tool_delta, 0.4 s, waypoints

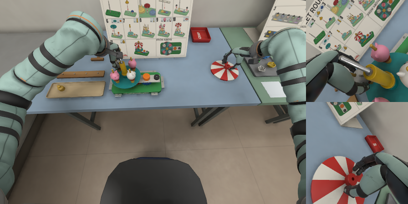R 374 398 417, 0 100 0, -36 0 93, 37, tips 13 15 105, 20 65 105, 5 64 105. L -155 335 364, -4 100 0, -9 0 -100, 28, tips 14 -18 104, 20 -58 105, 5 -58 105. Base. Head 1 46. Camera 439, 0 89 47, 100 1 0

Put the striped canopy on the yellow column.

R500500508500500500499t500501500i500500500m500500500 L500500500500500500485t500493499i500503500m500503499 B500500500
